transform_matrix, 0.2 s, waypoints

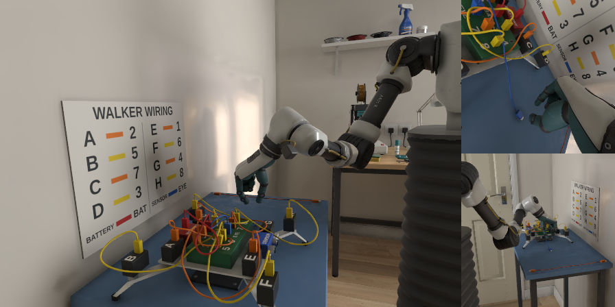R 481 -448 81, -24 -11 -97, 64 -77 -7, 8, tips 15 31 125, 15 64 125, 7 43 73, -10 40 65, -21 39 59. Base. Camera 1045 -25 324, -74 -65 -16, -65 76 -4
matrix: 0.735 0.635 -0.237 0.481 0.629 -0.769 -0.111 -0.448 -0.253 -0.068 -0.965 0.081; gripper: 0.008; thumb: 0.015 0.031 0.125; index: 0.015 0.064 0.125; middle: 0.007 0.043 0.073; ring: -0.010 0.040 0.065; little: -0.021 0.039 0.059
base: 0.000 0.000 0.000

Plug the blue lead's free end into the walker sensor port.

matrix: 0.745 0.566 -0.353 0.482 0.534 -0.823 -0.194 -0.445 -0.400 -0.044 -0.915 0.078; thumb: 0.015 0.030 0.125; index: 0.015 0.064 0.126; middle: 0.007 0.043 0.074; ring: -0.010 0.040 0.066; little: -0.021 0.040 0.059
